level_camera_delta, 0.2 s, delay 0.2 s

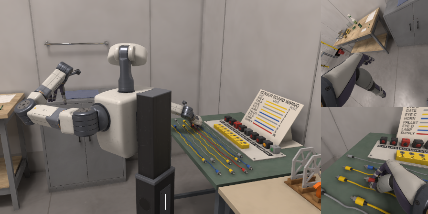R 238 696 1866, -16 79 59, 96 -1 28, 3, tips 16 34 125, 16 60 126, 6 44 74, -10 40 66, -22 39 60. L -591 432 1554, 0 100 0, 80 0 -59, 96, tips 15 12 123, 21 -106 124, 4 -106 125, -13 -107 122, -28 -104 102. Base. Camera 710, 0 29 96, 100 0 0

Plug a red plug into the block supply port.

R499502501500500500497t501519493i503483493m500500495r500500495l501501496 L500500501 B500500500
